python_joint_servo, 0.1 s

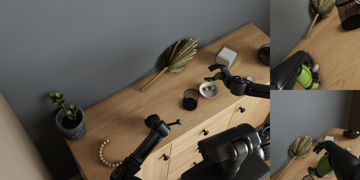R joints 63 86 -67 130 30 -62 137, 496 -357 1031, 66 39 -64, 50 -86 -1, 54, tips 15 12 124, 24 81 125, 6 81 125, -10 40 66, -21 39 59. L joints 51 15 -75 94 18 -75 62, 493 -36 796, 4 0 -100, -97 24 -4, 21, tips 17 -22 106, 17 -72 108, 6 -44 74, -10 -40 67, -22 -39 59. Torso joints 410. Camera -196 469 2373, 50 -28 -82, -53 -85 -3
right.servo_j([1.093, 1.498, -1.162, 2.271, 0.532, -1.082, 2.398])
right.gripper.move(0.054)
right.move_thumb(0.015, 0.012, 0.124)
right.move_index(0.024, 0.081, 0.125)
right.move_middle(0.006, 0.081, 0.125)
right.move_ring(-0.010, 0.040, 0.066)
right.move_little(-0.021, 0.039, 0.059)
left.servo_j([0.884, 0.258, -1.312, 1.644, 0.318, -1.311, 1.081])
left.gripper.move(0.021)
left.move_thumb(0.017, -0.022, 0.106)
left.move_index(0.017, -0.072, 0.108)
left.move_middle(0.006, -0.044, 0.074)
left.move_ring(-0.010, -0.040, 0.067)
left.move_little(-0.022, -0.039, 0.059)
torso.move(0.410)

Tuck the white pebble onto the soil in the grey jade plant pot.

right.move_index(0.023, 0.081, 0.126)
right.move_middle(0.006, 0.082, 0.125)
left.servo_j([0.881, 0.259, -1.314, 1.643, 0.314, -1.306, 1.082])
left.gripper.move(0.022)
left.move_thumb(0.017, -0.022, 0.107)
left.move_index(0.016, -0.072, 0.108)
left.move_middle(0.006, -0.044, 0.075)
left.move_little(-0.021, -0.039, 0.059)
